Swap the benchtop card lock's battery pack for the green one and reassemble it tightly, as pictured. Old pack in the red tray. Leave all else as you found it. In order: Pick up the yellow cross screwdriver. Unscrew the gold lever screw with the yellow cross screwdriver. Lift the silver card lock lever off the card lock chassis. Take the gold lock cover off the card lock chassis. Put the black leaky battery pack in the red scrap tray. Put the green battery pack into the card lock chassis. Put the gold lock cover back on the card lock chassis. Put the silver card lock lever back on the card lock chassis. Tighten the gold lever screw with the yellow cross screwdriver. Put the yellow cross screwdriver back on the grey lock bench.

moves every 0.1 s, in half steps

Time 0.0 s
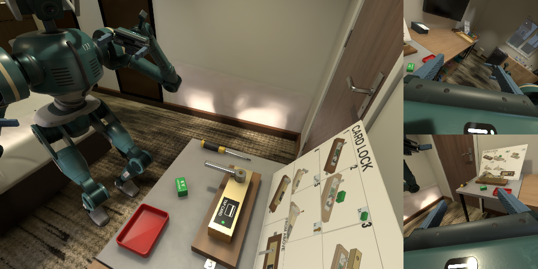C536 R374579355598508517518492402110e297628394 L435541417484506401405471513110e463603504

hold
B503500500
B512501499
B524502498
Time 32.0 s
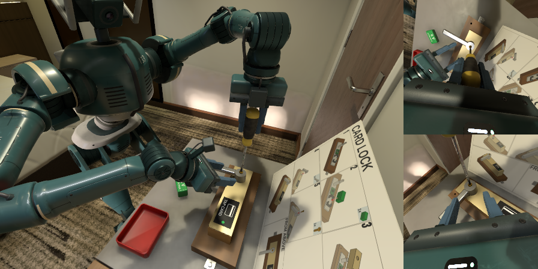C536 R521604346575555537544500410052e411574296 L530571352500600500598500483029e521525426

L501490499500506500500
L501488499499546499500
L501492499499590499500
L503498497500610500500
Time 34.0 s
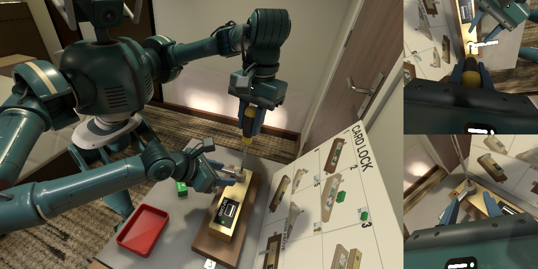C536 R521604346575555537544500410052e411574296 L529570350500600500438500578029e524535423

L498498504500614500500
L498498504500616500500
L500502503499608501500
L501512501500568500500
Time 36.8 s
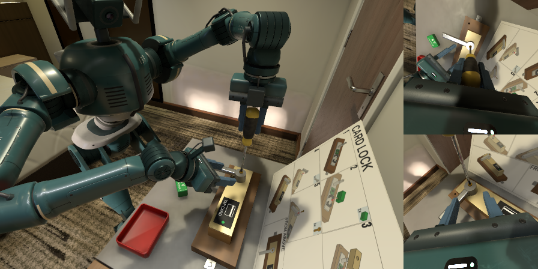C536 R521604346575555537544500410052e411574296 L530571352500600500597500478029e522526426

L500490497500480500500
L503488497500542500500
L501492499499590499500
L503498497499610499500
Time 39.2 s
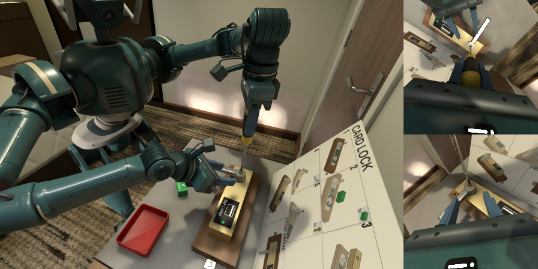C536 R521604346575555537544500410052e411574296 L529570351500600500512500599029e525536423

hold
L500498500
L500498500500500500500
hold
L500502500
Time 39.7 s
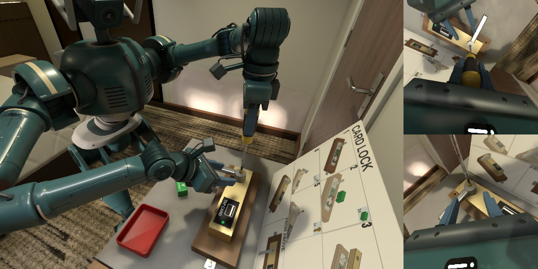C536 R521604346575555537544500410052e411574296 L529569351500600500517500599029e525537423

L501510499
L501518499500492500500
L500514497500452500500
L500510497500410500500
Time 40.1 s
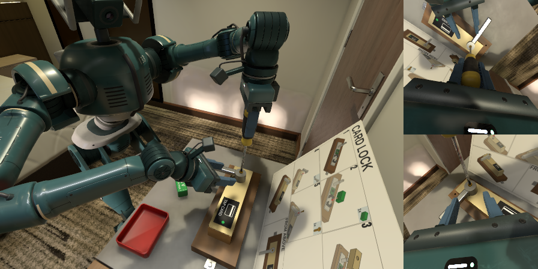C536 R521604346575555537544500410052e411574296 L529571351500600500503500600029e526537423

L502510496500388500500
L502510496501384501500e497490500
L502510496501384501500
L502510496501384499500
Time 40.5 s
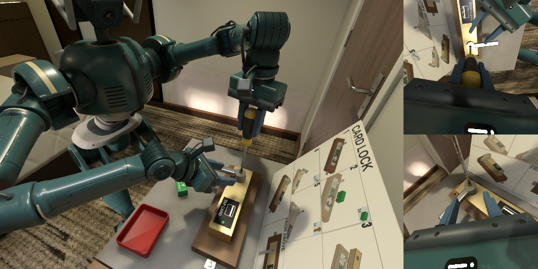C536 R521604346575555537544500410052e411574296 L529571350500600500421500561029e525535423

L502510496500384500500
L504510496501384501500
L506510497501382501500
L503510497500382500500
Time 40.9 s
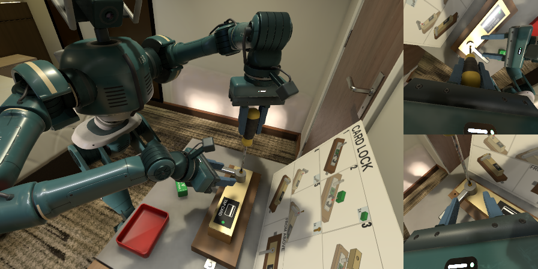C536 R521604346575555537544500410052e411574296 L530571350500600500402500481029e524534423

L503510500500382500500
L504510499500382500500
L504510499501384501500
L503510500500384500500
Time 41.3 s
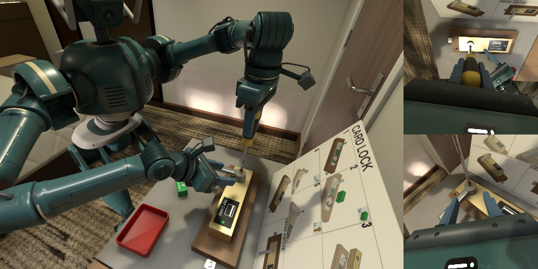C536 R521604346575555537544500410052e411574296 L530571350500600500451500413029e524532423

L501510501500384500500
L503510500500384500500
L501510499501384501500e494488503
L500510500500382500500
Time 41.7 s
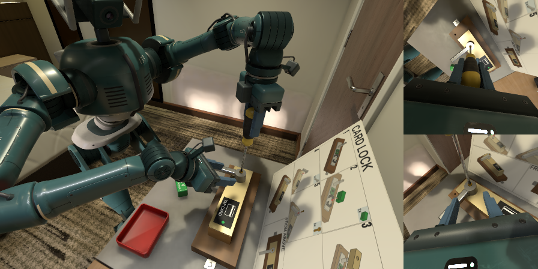C536 R521604346575555537544500410052e411574296 L531571351500600500523500403029e523530424

L500510500500384500500
L500508500500384500500
L499508499500382500500
L499508499500390500500
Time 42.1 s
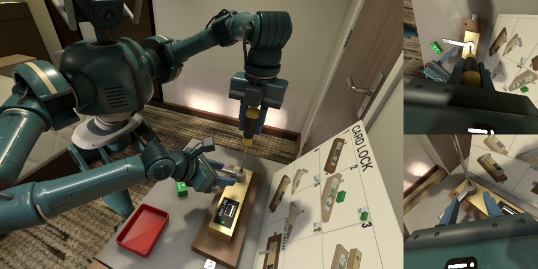C536 R521604346575555537544500410052e411574296 L530571351500600501593500463029e522527425

L499498499500430500500
L500488497500482500500
R500500500 L501486499499544499500
L501492499497594500500
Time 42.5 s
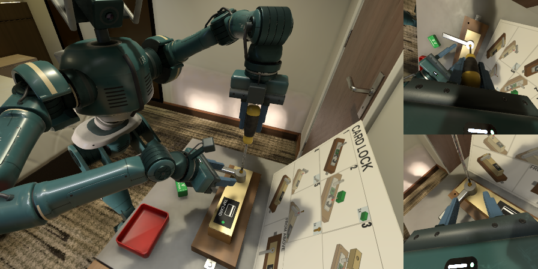C536 R521604346575555537544500410052e411574296 L530569351500600500592500460029e521526425

L503500497499616499500
L503502497499622499500
L500500497499622499500
L500500497500620500500
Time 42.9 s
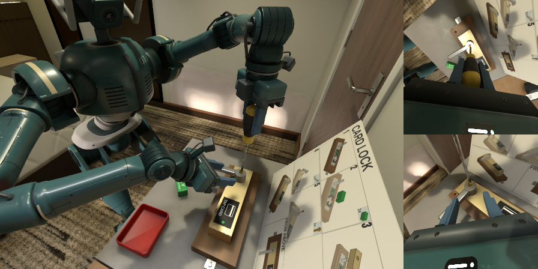C536 R521604346575555537544500410052e411574296 L531569350500600500526500403029e522529424

L500500497500620500500
L499500496499620499500
L497500497499622499500
L497500497500622500500
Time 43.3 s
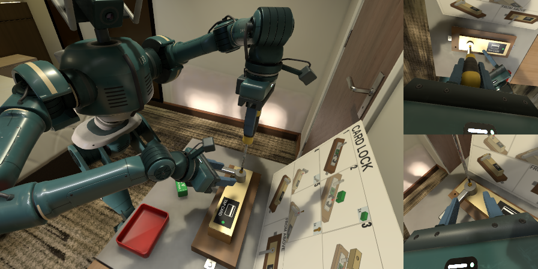C536 R521604346575555537544500410052e411574296 L530569350500600500441500419029e523531423

L497500497500620500500
L497500500499620499500
L496500501499622499500
L497500500500612500500
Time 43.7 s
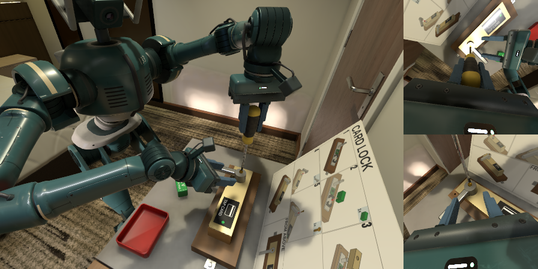C536 R521604346575555537544500410052e411574296 L530569350501600500400501496029e524533423

L497512500500570500500
L500520500500518500500
L503516500500456500500e503498506
L504510499500406500500e498490504
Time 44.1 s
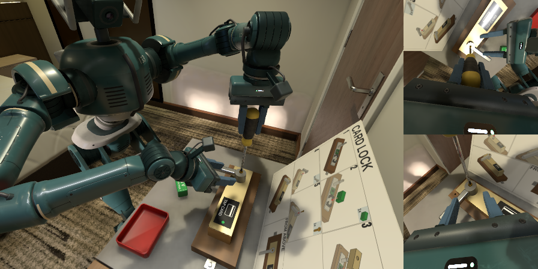C536 R521604347575555537544500410052e411574296 L529571350500600500400500503029e524534423

L504510499501382501500
L504510499501378501500
L503510500500378500500
L503510500500376500500
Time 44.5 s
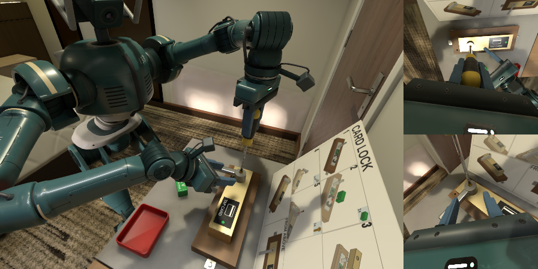C536 R521604346575555537544500410052e411574296 L530571350500600500443500418029e523532423

L503510500500376500500
L503510500501376501500
L501510501501376501500
L501508501500376500500
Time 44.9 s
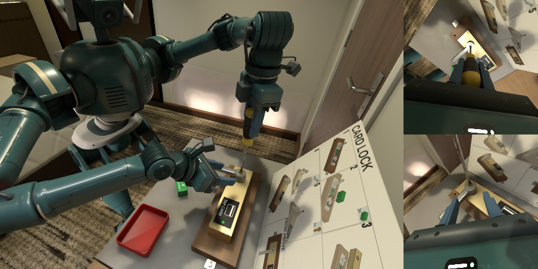C536 R521604346575555537544500410052e411574296 L531571351500600500529500404029e523530424

L499508501500378500500
L500508500500376500500
L500508500500378500500
L500506500500386500500e493482507
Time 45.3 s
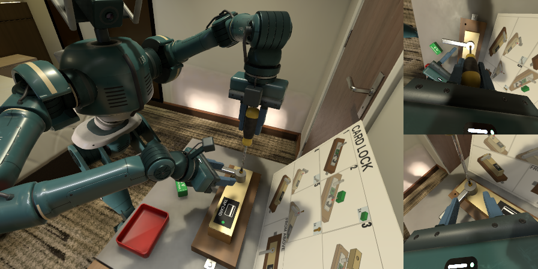C536 R521604346575555537544500410052e411574296 L530571351500600501592500462029e522527425

L500498500499428501500
L501488499500470500500
L501486499
hold
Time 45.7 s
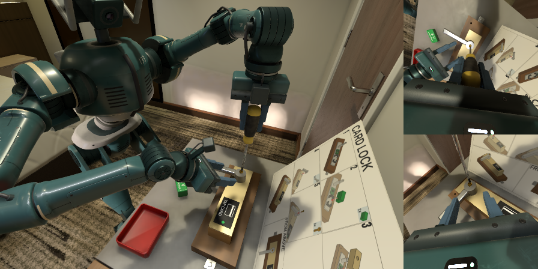C536 R521604346575555537544500410052e411574296 L530569351500600501599500483029e521525425

hold
hold
L500470503
R501500501500502500500 L503444509496502498500
R504502502500510503500 L511442531483504491500
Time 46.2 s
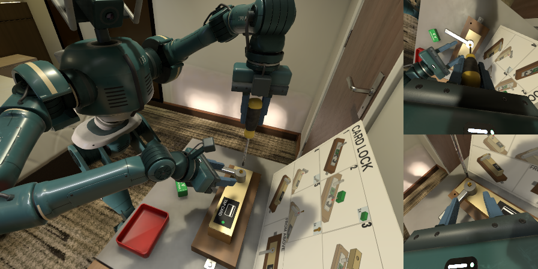C536 R521604346575555536543500410052e411574296 L530563352500600499599500483029e520523426

R507504504500520506500 L521458557469508485500
R513504507498530507500 L527468574459510481500
R515504507497536508500 L525472578458510479500
R517504506498540507500 L522474578461510479500
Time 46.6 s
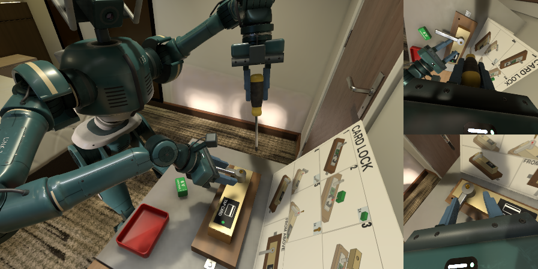C536 R523605348578558524528501404052e416575297 L535556364512596476596483479029e528518455

R517504506500542506500 L524474580462510478500
R515504507498542504500 L525472581461508477500
R514502506498542504500e553512524 L527472580462508475500
R514504506499542501500e557508528 L527472580462508475500
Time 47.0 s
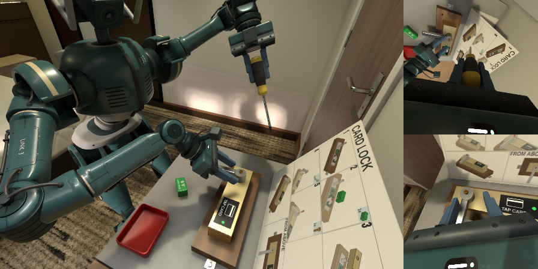C536 R527606349578562496495501400052e427579302 L541550383526579445589458482029e529526486

R514504506497542500500 L525472578462508475500
R513504507499540499500 L520476567469504480500
R513506505499538499500 L515482547481502485500
R514514500499528499500 L508490523490502493500
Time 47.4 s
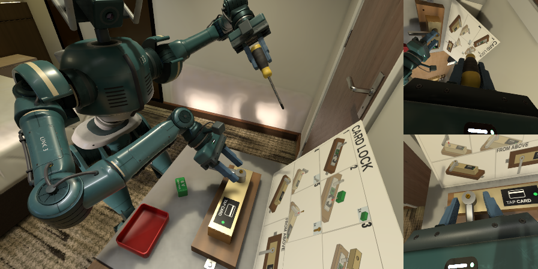C536 R530607351574561473465500406052e439582310 L545544397534560428581442490029e525540507

R517522498499516499500
R516522496
R510516496500500500491
R504508499
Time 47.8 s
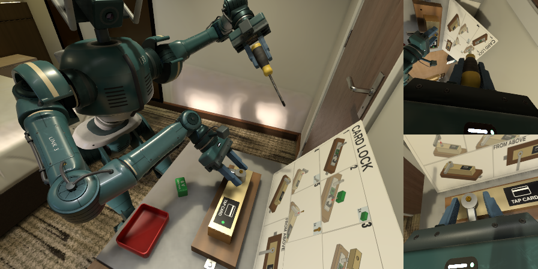C536 R533611350572561467459500409052e442584313 L546544398534559427580441490029e524541508

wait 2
R500500500
hold
L500500500499500499500
hold
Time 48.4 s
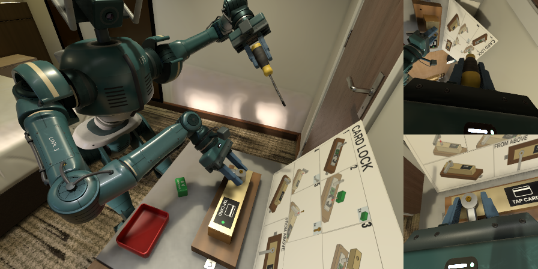C536 R533611350572561468459500409043e442584313 L546544398534559427580441490029e524541508

hold
R500502503500500500460
R498502504500498500460
R498502504500498500460
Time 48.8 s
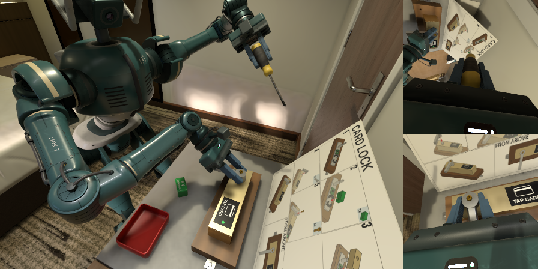C536 R533611351573561468460500408032e442584313 L546544398534559427580441490029e524541508

L499498501
R499500501501500504500
R500498503503500509500
R501488501504500507500 L500500500
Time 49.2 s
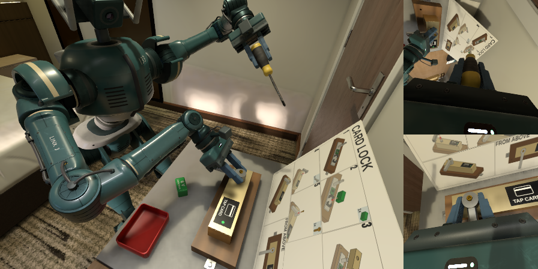C536 R533611351570564469460500409031e442584313 L546544398534559427580441490029e524541508

R500476500
R500466500
R498460504500496500500
R492466521501480504500
